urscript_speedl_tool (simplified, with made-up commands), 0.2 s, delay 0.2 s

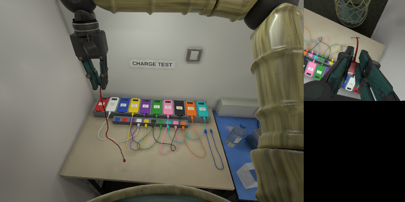R -168 290 383, 1 99 -15, -100 0 -6, 14. Base. Camera 1675, 0 70 71, 100 0 0

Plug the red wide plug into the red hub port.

speedl(in_tool([0.000, 0.000, 0.000, 0.00, 0.00, 0.00]), a=5)
rq_move(255)
set_base([0.000, 0.000, 0.00])
